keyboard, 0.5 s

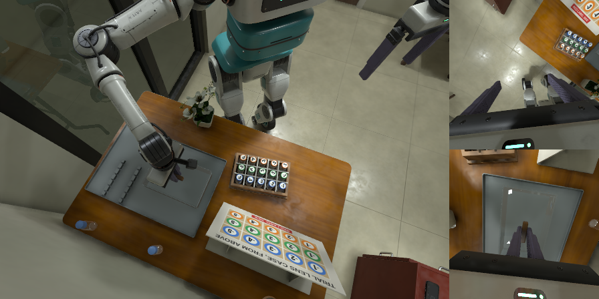R -162 775 210, 0 100 1, -38 1 -93, 14. L 424 472 423, 0 100 0, -93 0 -38, 128. Base. Camera 852, 1 93 37, 100 -1 0

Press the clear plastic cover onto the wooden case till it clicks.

R> d14 r25 w6 x14
